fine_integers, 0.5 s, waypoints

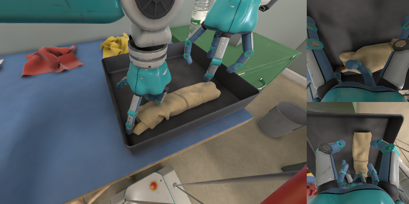R 302 -255 97, 0 0 -100, -69 72 1, 78, tips 0 -46 123, 45 0 123, 0 45 123, -46 0 123. L 309 -102 20, 0 0 -100, 55 -84 0, 126, tips 0 97 106, 98 0 107, 0 -84 118, 17 0 79. Base. Head -26 52. Camera 144 -33 254, 56 -27 -78, -44 -90 0
30198,-25499,9699,11716,-29129,-91,7800,0,-4591,12322,4543,0,12296,0,4549,12308,-4617,0,12288,30861,-10228,1951,30081,9016,68,12610,0,9735,10586,9783,0,10653,0,-8379,11781,1722,0,7910,0,0,0,-4501,9007

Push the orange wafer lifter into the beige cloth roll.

30203,-25528,9701,11716,-29128,-92,7814,0,-4600,12319,4553,0,12289,0,4559,12300,-4627,0,12281,31232,-10523,1507,30076,9020,72,12610,0,9821,10498,9758,0,10697,0,-8161,11840,1731,0,7960,0,0,2,-4498,9007
